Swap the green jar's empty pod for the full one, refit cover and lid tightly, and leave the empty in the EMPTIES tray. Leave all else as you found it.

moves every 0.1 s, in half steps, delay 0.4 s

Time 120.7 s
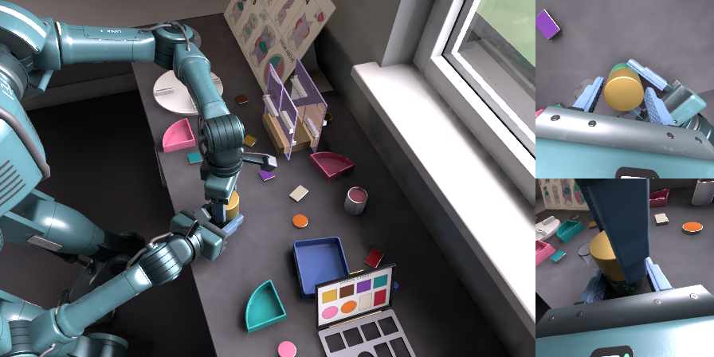C552 R487723394550537578585500447057e397723318 L487713392500600500467500406067e455663460

L500500500500612500500
L500500500500612500500
L500500500500614500500
L500498500500614500500
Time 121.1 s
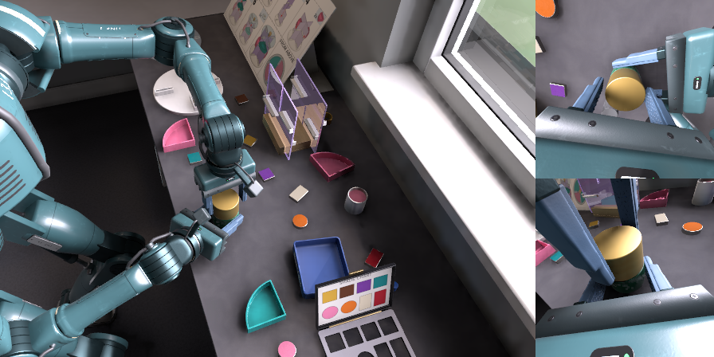C552 R487723394550537578585500447057e397723318 L487713392500600500408500461067e455661461

L500500500500614500500
L500500500501614498500
L500500500501606498500
L501500498500568500500
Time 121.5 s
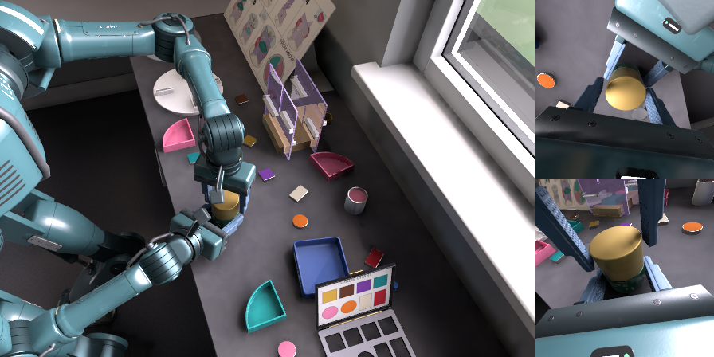C552 R487723394550537578584500447057e397723318 L487713392500600500409500541067e456659461

hold
L500500500
L499500502500500500460
L500500500500500500460
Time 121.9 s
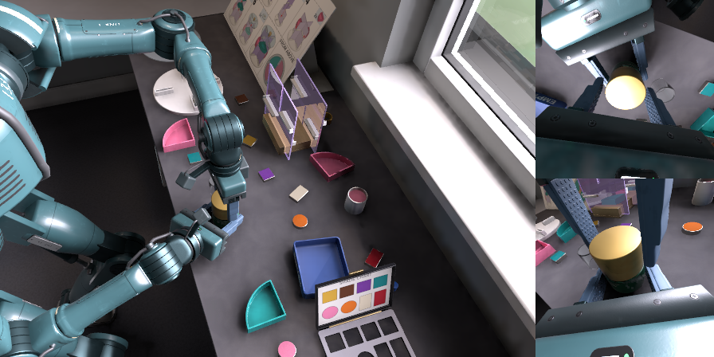C552 R487723394550537578584500447057e397723318 L487713392500600500468500595067e456657461

L500500500500500500460
L501500498500500500490
L501500498500492500490
L500500500500452500490
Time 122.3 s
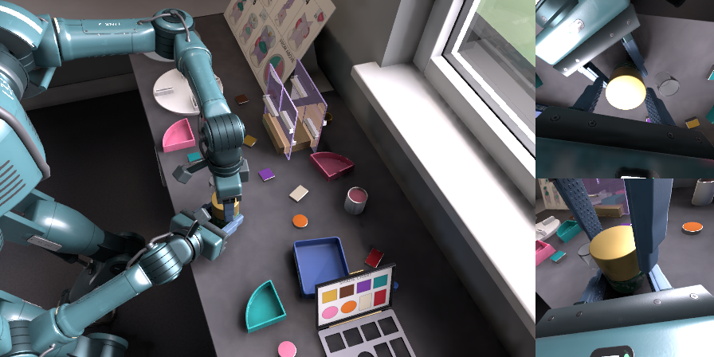C552 R487723394550537578584500447057e397723318 L487713392500600500478500598064e456657461

L500500500500412500500
L501500498500392500500
L501500498500388500500
L501500498498386499500
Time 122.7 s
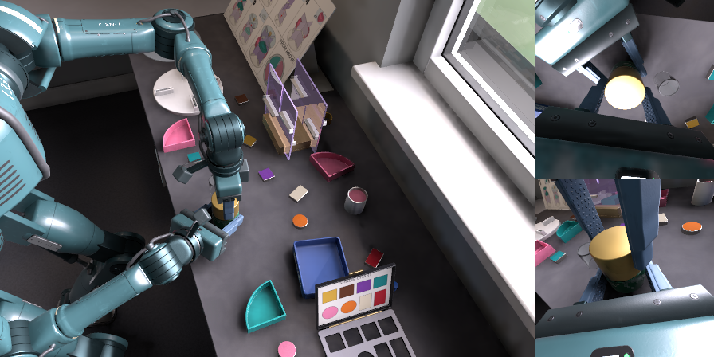C552 R488723393550537578584500446057e397723318 L487713392500600500477500597057e456657461

L501498498498386499500
L501498498498386499500
L502498496498386499500
L502498496498386499500
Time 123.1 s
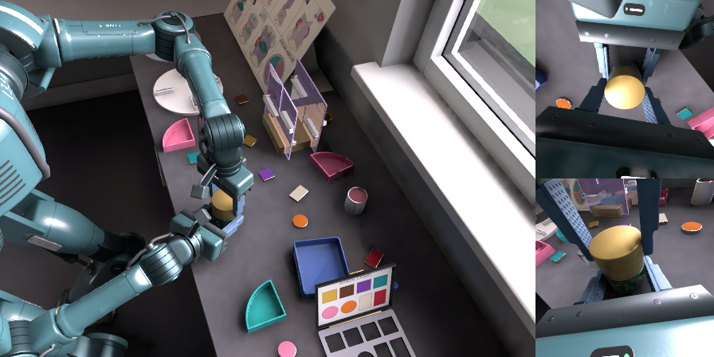C552 R488723393550537578584500446057e397723318 L487713393500600501418499558057e456658461

L504498497498388499500
L503498499498386499500
L503498499499386497500
L503498499499386497500
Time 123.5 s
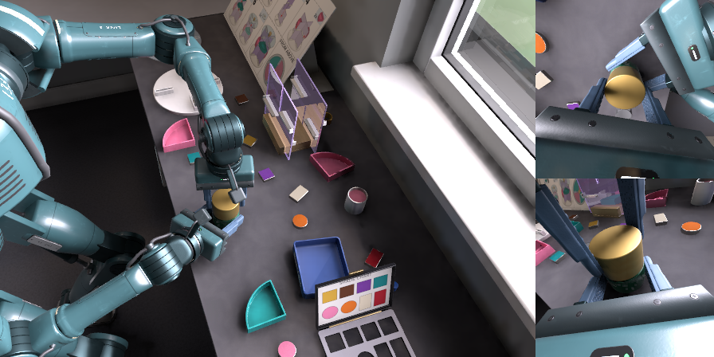C552 R488723393550537578584500446057e397723318 L487713393500600501402500478057e456660461

L504498500499386497500
L504498500499386497500
L504498500499386497500
L504498500499386497500
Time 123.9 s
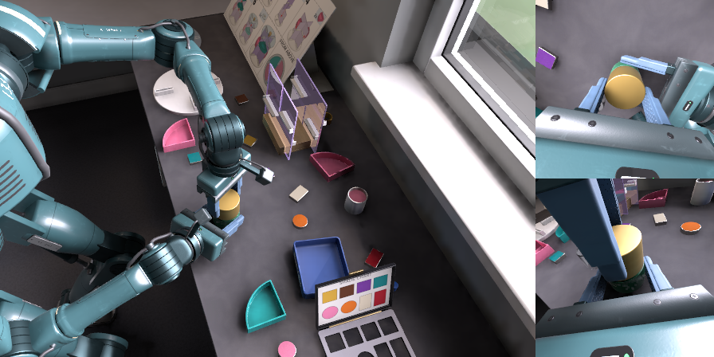C552 R488723393550537578584500446057e397723318 L487712392499600501450500413057e455663460

L504498500499386497500
L504498502499386497500
L504498502501386498500
L504498502501386498500
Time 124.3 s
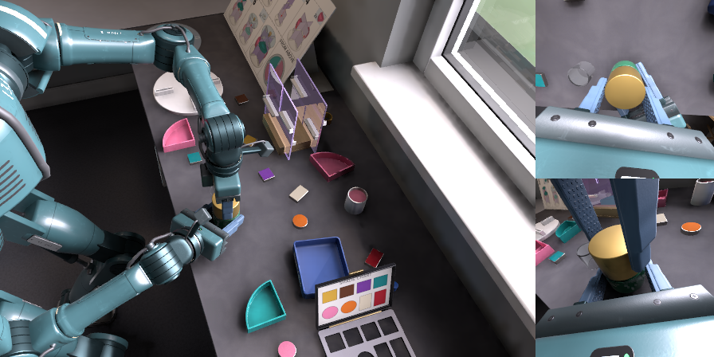C552 R488723393550537578584500446057e397723318 L486712392499600500530501405057e455665460

L504496502501394498500
L502494501501432498500
L502492501
hold
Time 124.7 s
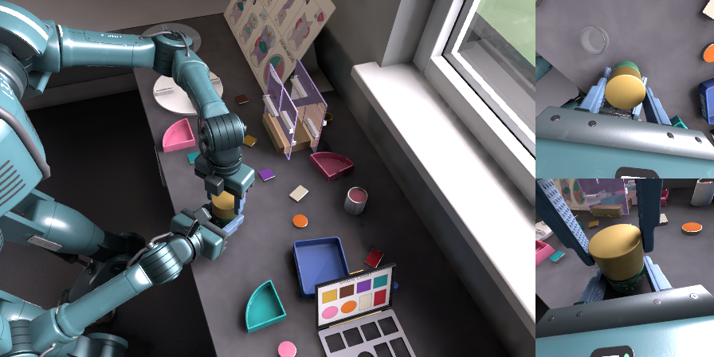C552 R488723394550537578584500446057e397723318 L487712392499600500591501458057e454668459

hold
hold
L502468501500512500500e507474503
L505442503500530500500e513448506
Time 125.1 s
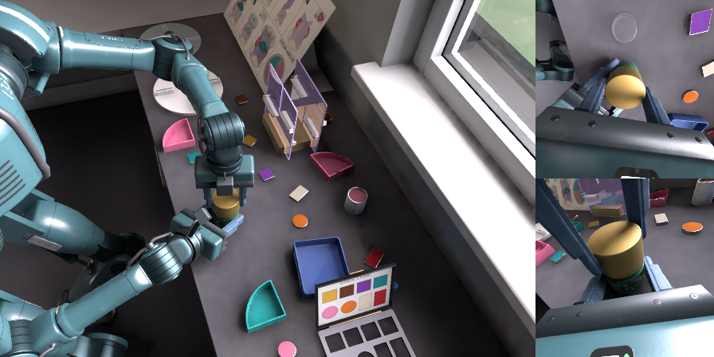C552 R488723394550537578584500446057e397723318 L487711392500600500600500508057e454670458

L520448509500554500500e512442508
L537474520500572500500
L561500531500580500500
L571518536500582500500
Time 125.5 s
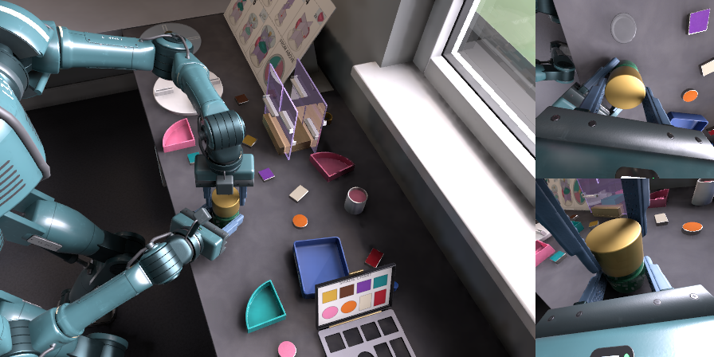C552 R488723394550537578584500446057e397724318 L487709392500600500600500505057e455668458

L569534533501584498500
L552546525499580497500
L529560514501560498500
L513566506501536498500
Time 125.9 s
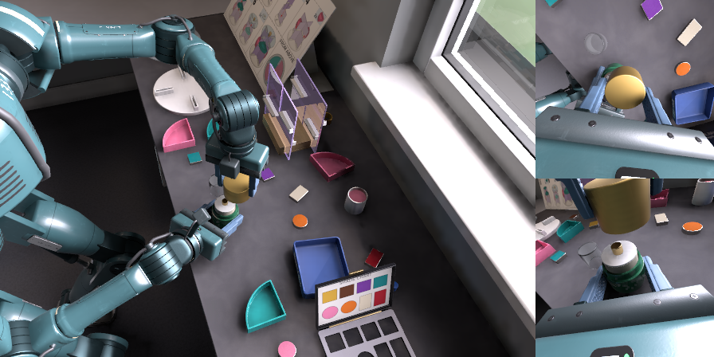C552 R487723394550537578584500446057e397724318 L495702396500600500591500458057e456659460

L502546501500516500500
L500516500
hold
hold
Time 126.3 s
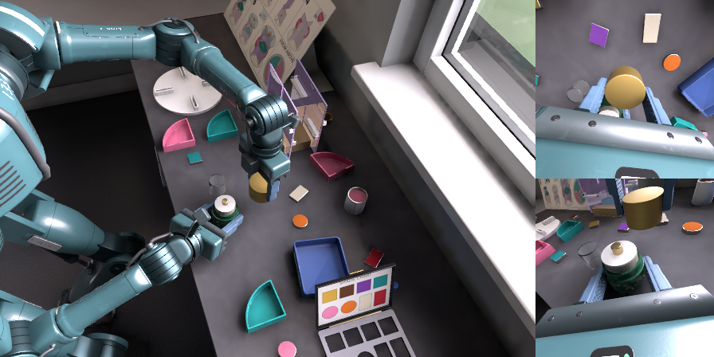C552 R487723394550537578584500447057e397724318 L506712402500600500556500417057e456661458

L500500500
L500502500
L500512500
L500524500
L500526500
L500520500
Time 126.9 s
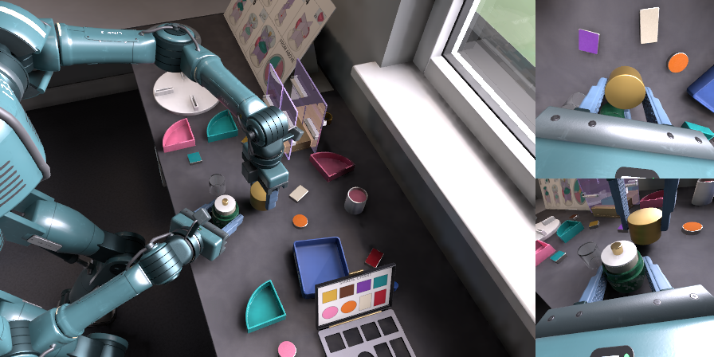C552 R487723394550537578584500447057e397724318 L506717402500600500550500414057e456663458

L500510500
hold
hold
L500504500500502500513
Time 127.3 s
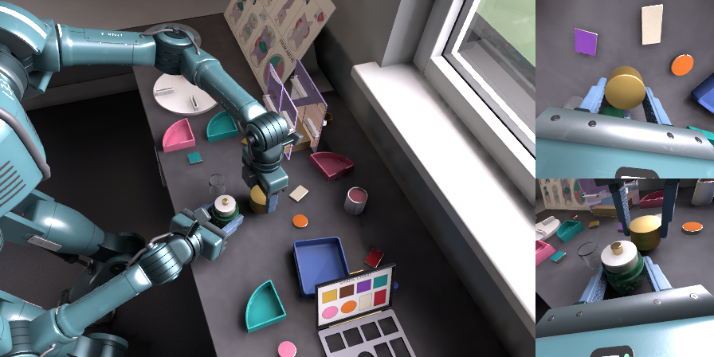C552 R487723394550537578584500447057e397724318 L506721402500600500550500414057e456665458

hold
hold
L500500500
L500484500498506499500
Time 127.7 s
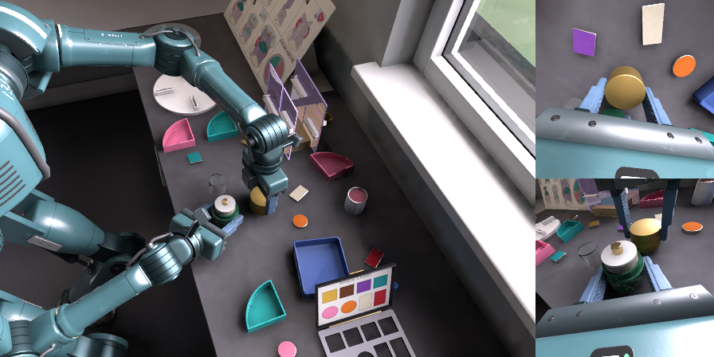C552 R487723394550537578584500446057e397724318 L506722402500600500550500414058e456665457

L498454499499516497500
L491442496494532493474
L480456491487550485500
L475474488482562476500
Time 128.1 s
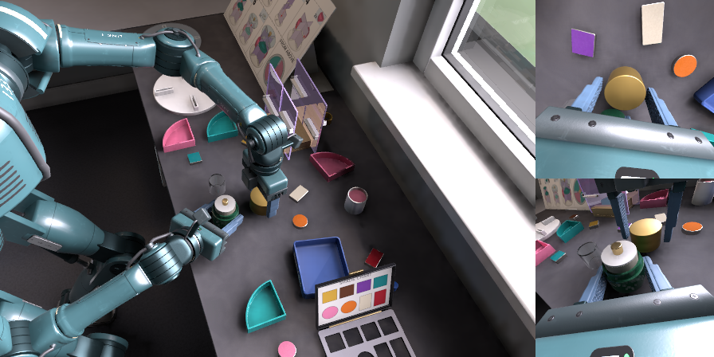C552 R487723394550537578584500446057e397724318 L506723402500600500549500413070e456666457

L471480486482564472500
L469482485484564468500
L468484483485562466500
L468482483488560464500
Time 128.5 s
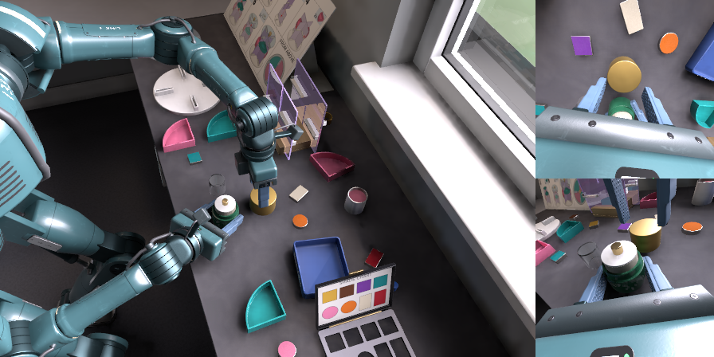C552 R488723394550537578584500446057e397724318 L504713401507600493523491403055e455662462

L467482485492560461500
L469482485494558457500
L469482485495556455500
L469484485494546457500
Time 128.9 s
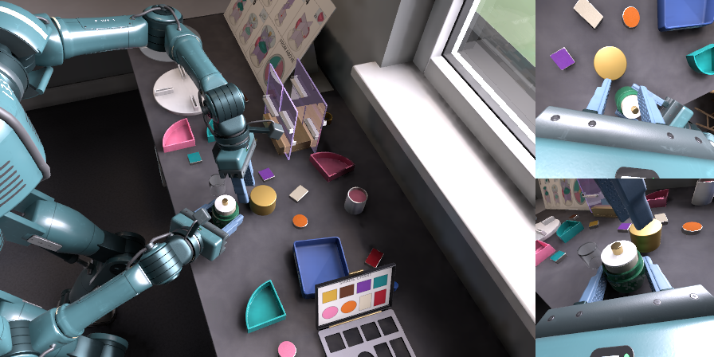C552 R488723394550537578584500446057e397724318 L497709397523594474473481406044e447664475

L471488486491530463500
L478494490491516476500
L489498495
L498500499498500499500
